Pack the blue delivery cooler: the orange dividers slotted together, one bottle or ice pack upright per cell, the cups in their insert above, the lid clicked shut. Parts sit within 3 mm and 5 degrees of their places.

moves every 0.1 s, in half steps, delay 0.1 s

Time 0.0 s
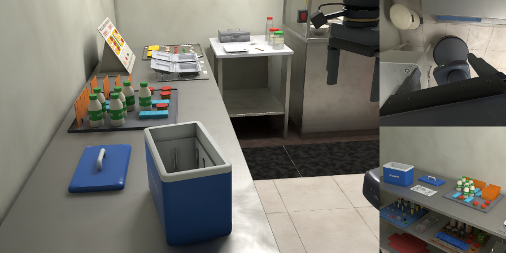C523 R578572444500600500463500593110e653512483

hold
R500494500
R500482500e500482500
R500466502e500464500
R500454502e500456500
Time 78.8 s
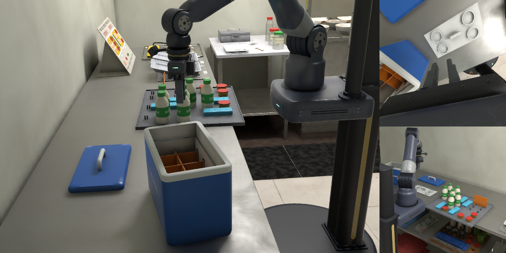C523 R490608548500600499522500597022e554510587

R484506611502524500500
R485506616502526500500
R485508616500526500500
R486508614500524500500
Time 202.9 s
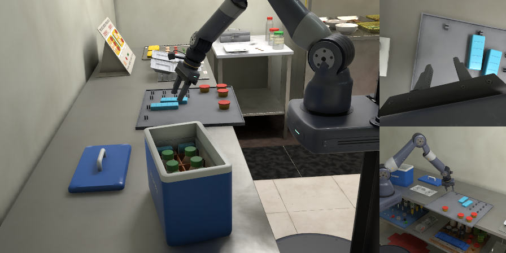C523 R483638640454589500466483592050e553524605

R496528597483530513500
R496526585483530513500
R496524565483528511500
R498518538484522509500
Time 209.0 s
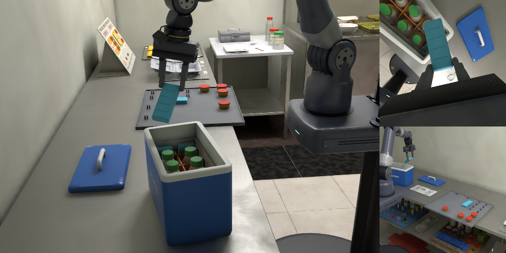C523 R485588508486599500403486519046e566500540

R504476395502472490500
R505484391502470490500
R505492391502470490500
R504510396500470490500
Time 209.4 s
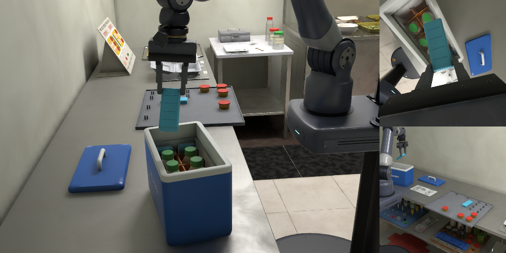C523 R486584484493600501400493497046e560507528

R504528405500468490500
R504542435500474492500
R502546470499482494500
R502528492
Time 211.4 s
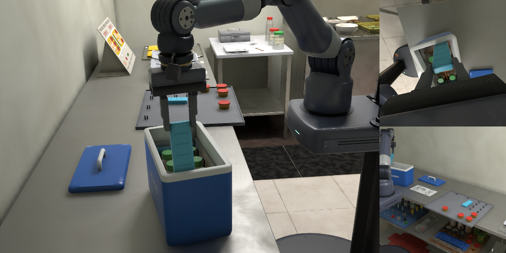C523 R492590450500600501403501477046e553526507

R509494479
R503500497
R500506510
R498508518
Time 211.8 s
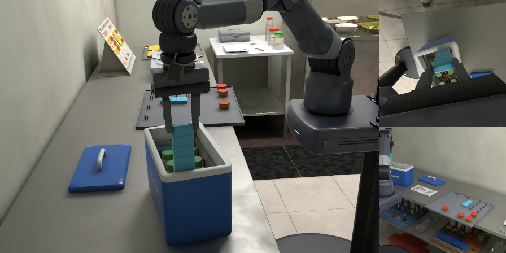C523 R492591447501600500403501477046e553527506

R499504516
hold
hold
hold
hold
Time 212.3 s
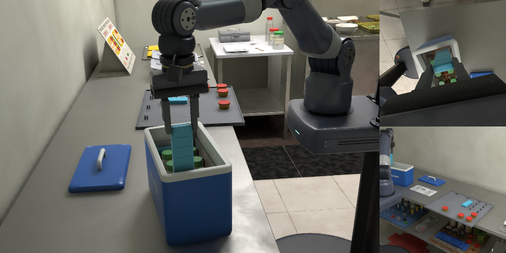C523 R492592449501600499403501477046e553526508

hold
R503496505
hold
R503498505
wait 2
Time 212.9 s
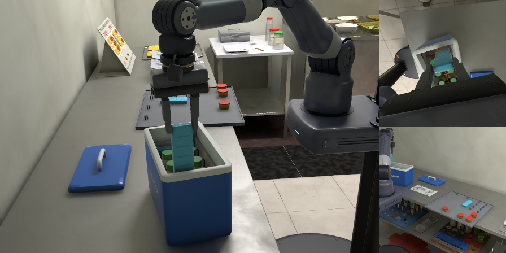C523 R492592450501600499403501477046e553525508

R499522504498498502500
R499546504495498503500
R499564504
R502570502
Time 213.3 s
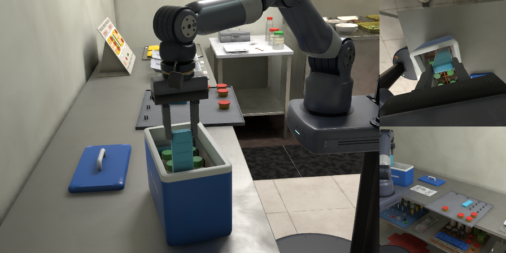C523 R492598450500600497403499476046e553525508

R502576502500498502500
R503576503
R505576503499500504500
R505570503
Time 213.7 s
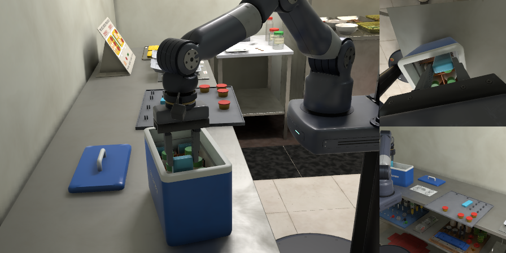C523 R492615450499600497403498475046e551529506

R503554503497500503500
R500538500497500503500
R502528502
R502524502500500502500
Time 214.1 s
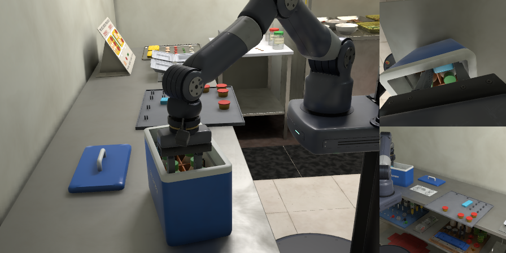C523 R492627450496600496403495475046e550532505

R502512502
hold
hold
R504500501500500500504
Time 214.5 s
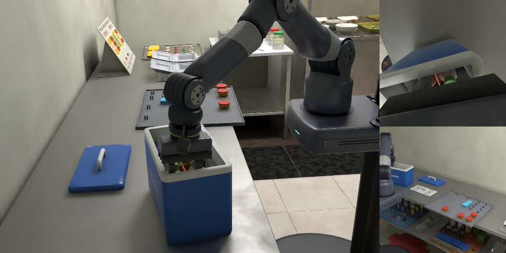C523 R492629450495600496403495475046e550532504

hold
hold
hold
R502482502
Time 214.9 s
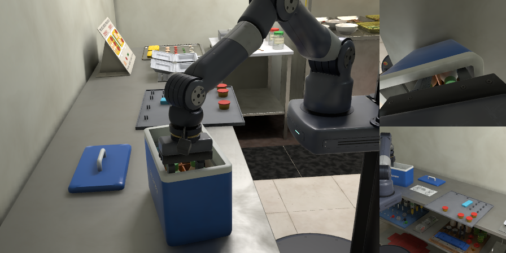C523 R492630450496600496403495475050e550532504

R500458502
R500436502
R502426502
R501422513500506502500
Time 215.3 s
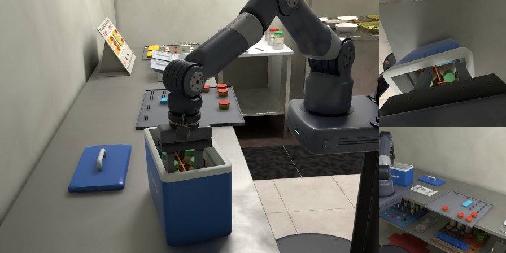C523 R492618450496600496403495475050e552528506

R500424529499514504500
R500440557499522506500
R500458588500528508500
R500478606500530508500
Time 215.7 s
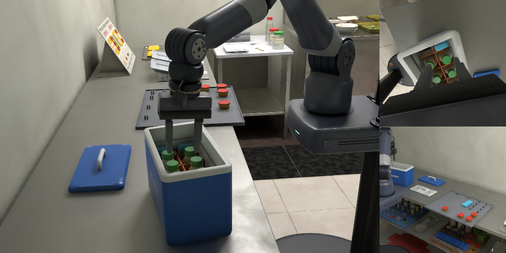C523 R492606461491600497401490490050e557516515

R501488609498530508500
R500496613499528506500
R500500613499526506500
R500502613496526507500
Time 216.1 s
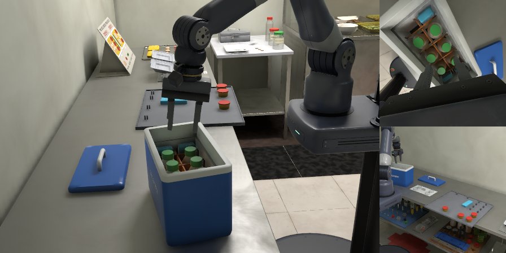C523 R492605485485599498402485512050e562506528

R501504611496524507500
R502506613498524508500
R501508611499524506500
R501510609497524505500
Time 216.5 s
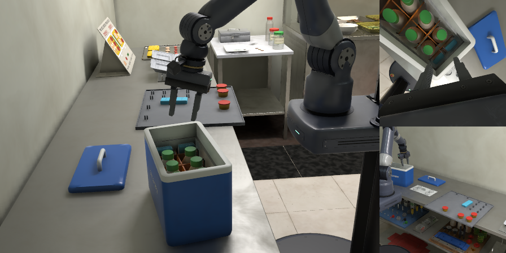C523 R492606509479598499406481530050e567500539

R501512611496522507500
R501510611496522507500
R500510613497522505500
R501512611497522505500
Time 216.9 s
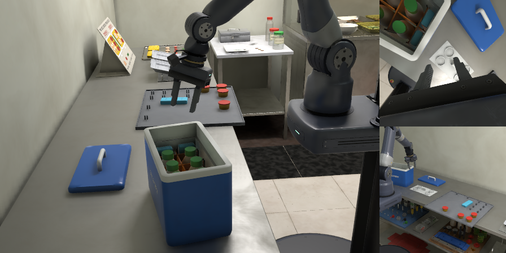C523 R492609532475597499414478545050e570497548

R501514611496522507500
R501514611494522507500
R501514611494522507500
R501516611494522507500
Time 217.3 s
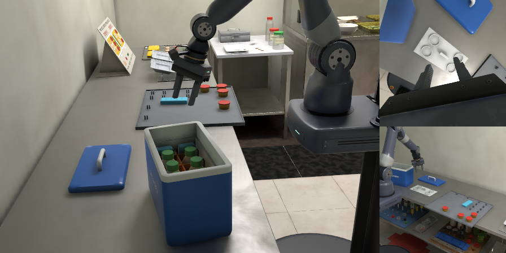C523 R492612556470595500424476560050e570497557

R501516611494520507500
R501516611494520507500
R501516611495522505500
R501516609495522505500
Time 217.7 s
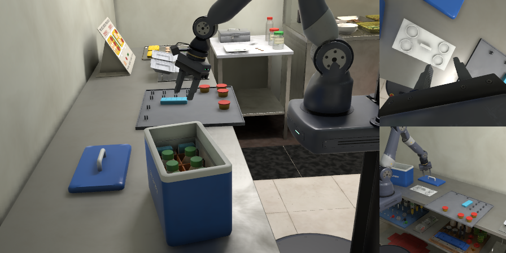C523 R492616580465594500435476572050e568498566

R501518609494520507500
R501518609494520509500
R501518611494522507500
R501518609494522507500
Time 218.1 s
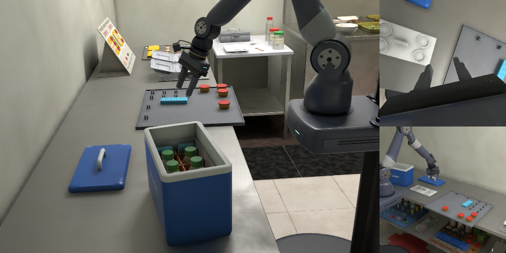C523 R492620603461592501448477582050e565502578

R501520609492522507500
R502520607492520509500
R502522607492520509500
R502522607492522509500
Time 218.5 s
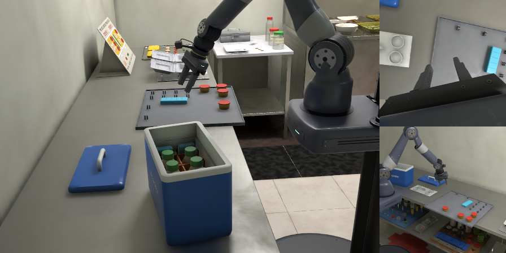C523 R492624626456590502463480591050e562508591

R502524607490522508500
R500524604490522508500
R500526604490522508500
R502530605490522508500
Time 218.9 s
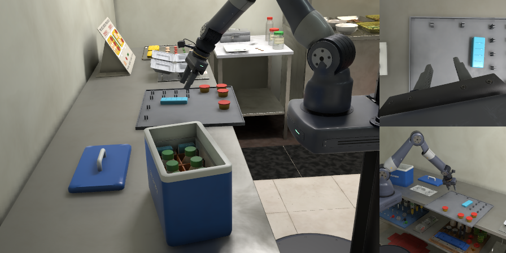C523 R492630650451587503480486597050e561518605

R502534605490524508500
R501538598488524510500
R500546596486524509500
R500548578488522510500
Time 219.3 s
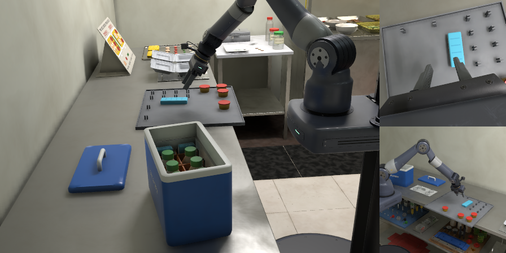C523 R492639672446584503498495600050e560532619

R502548549490520508500
R501534525495514505500
R500514508
hold
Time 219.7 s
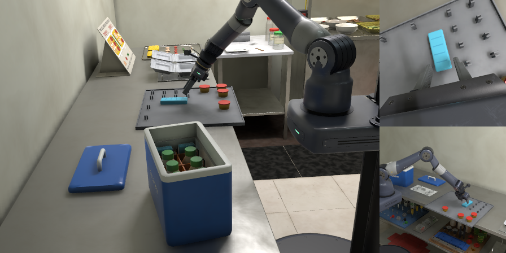C523 R492647679443582505508500600050e560540625

hold
hold
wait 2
R499500496
R499500494
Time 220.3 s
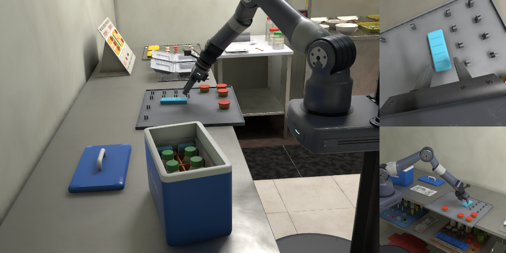C523 R492646679443582505508499600050e560540625

hold
hold
hold
R501518496500500500506
R502540492
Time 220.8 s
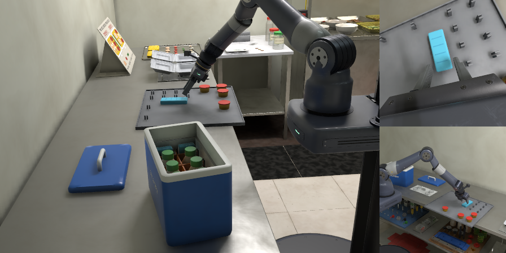C523 R492647678443582505508499600050e559541625

R501546494
R503538497
R502522498
hold
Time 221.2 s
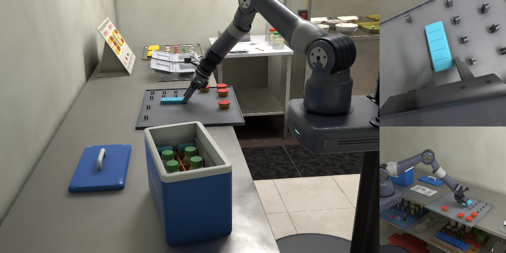C523 R492656677443582505508500600056e558546627

hold
hold
R500498498500500502488
hold
hold
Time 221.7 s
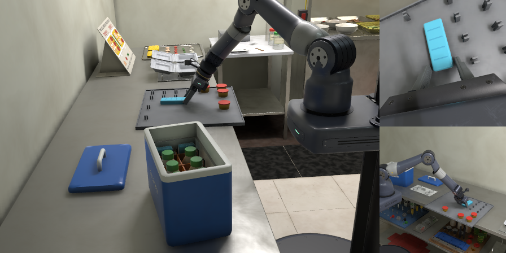C523 R492656678443582505508500600050e558546627

hold
R500482498500500498500
R500454498500498498497
R502424492504494499500
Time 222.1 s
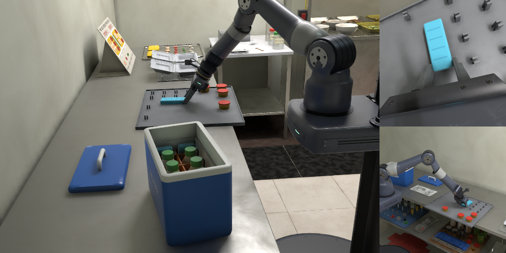C523 R492654677444582505508500600046e559543626

R504406480507490497500
R504398464508486493500
R503402449510484492500
R503410437512482492500
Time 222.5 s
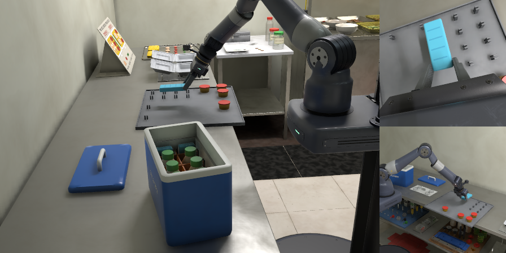C523 R492635672446584504499495600046e562527617

R504418425512480492500
R505428419510480492500
R504436413510480492500
R504444405510478492500
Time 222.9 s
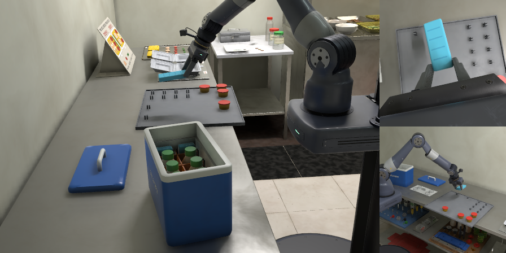C523 R493618656451587504484486598046e566512602

R503452400510478492500
R503456398510478490500
R504460396510478490500
R504464396510476492500
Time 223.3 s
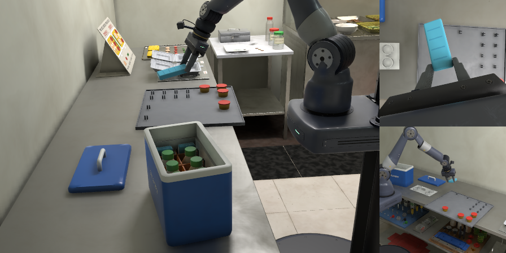C523 R493608635456590504468480593046e570502587

R504468395510476492500
R504472395508478491500
R505474393508478491500
R505478393508476491500
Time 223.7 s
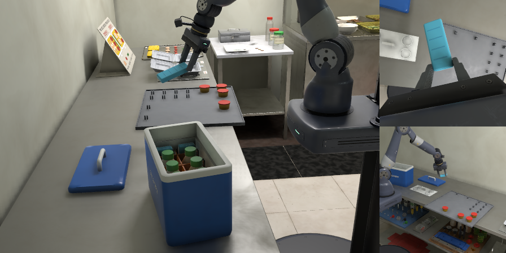C523 R494601612462592504451476584046e576496574

R505480393508476491500
R505482393506478491500
R505484393506478493500
R505484391506476493500
